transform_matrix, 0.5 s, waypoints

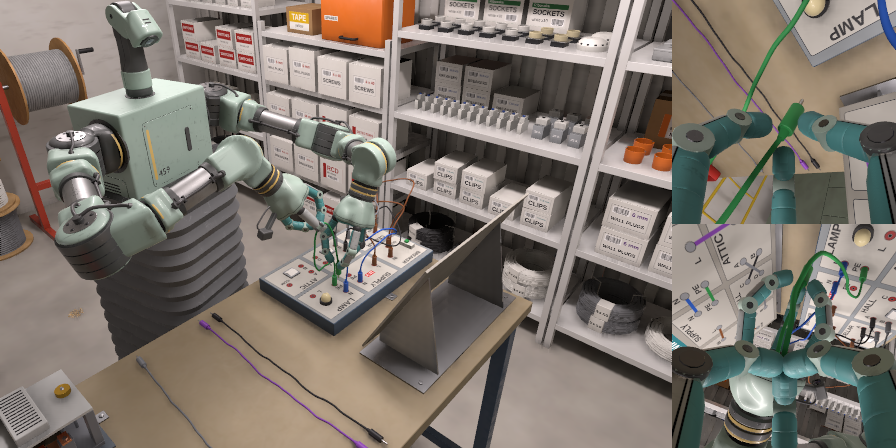R 546 -49 307, 38 52 -76, -81 59 0, 0, tips 0 -9 134, 7 4 133, -6 4 134. L 572 -13 203, -15 -40 -90, 29 86 -43, 23, tips 0 21 145, 16 -9 145, -17 -10 145. Base. Camera 1012 -833 841, -41 76 -50, 88 47 -1
right matrix: -0.450 -0.806 0.383 0.546 -0.615 0.591 0.522 -0.049 -0.647 -0.001 -0.762 0.307; gripper: 0.000; thumb: 0.000 -0.009 0.134; index: 0.007 0.004 0.133; middle: -0.006 0.004 0.134
left matrix: -0.945 0.293 -0.146 0.572 0.327 0.856 -0.401 -0.013 0.007 -0.427 -0.904 0.203; gripper: 0.023; thumb: 0.000 0.021 0.145; index: 0.016 -0.009 0.145; middle: -0.017 -0.010 0.145
base: 0.000 0.000 0.000

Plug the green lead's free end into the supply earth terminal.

right matrix: -0.450 -0.807 0.383 0.546 -0.615 0.591 0.521 -0.050 -0.647 -0.001 -0.762 0.307; thumb: 0.000 -0.002 0.129; index: -0.001 -0.001 0.127; middle: 0.004 -0.002 0.127
left matrix: -0.945 0.292 -0.145 0.568 0.326 0.856 -0.402 -0.018 0.006 -0.427 -0.904 0.190; gripper: 0.031; thumb: 0.000 0.024 0.148; index: 0.022 -0.012 0.148; middle: -0.021 -0.013 0.148
